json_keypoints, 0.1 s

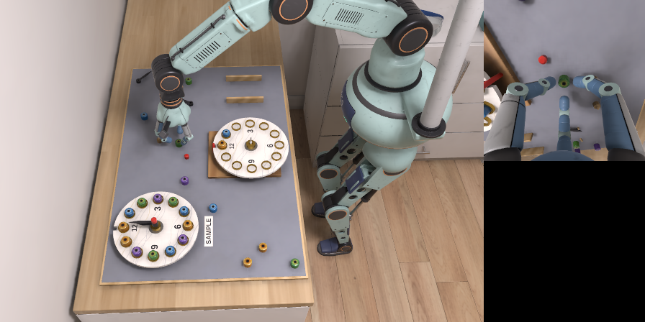R 619 143 50, 0 0 -100, 72 -69 0, 33, tips 0 -24 147, 22 12 147, -21 13 147. Base. Camera 469 1031 1126, -3 -59 -81, -100 4 0
{"arm": {"points": [618.6, 143.4, 169.8, 600.1, 161.9, 49.7, 638.3, 125.1, 49.9], "thumb": [0.0, -24.1, 146.8], "index": [21.6, 12.1, 147.0], "middle": [-21.4, 12.6, 146.9]}, "base": [0.0, 0.0, 0.000]}

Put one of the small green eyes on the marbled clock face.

{"arm": {"points": [618.4, 143.4, 152.8, 603.8, 158.3, 32.7, 634.6, 128.7, 32.9], "thumb": [0.0, -18.1, 146.8], "index": [16.6, 9.1, 147.0], "middle": [-16.4, 9.5, 146.9]}, "base": [0.1, 0.0, 0.000]}
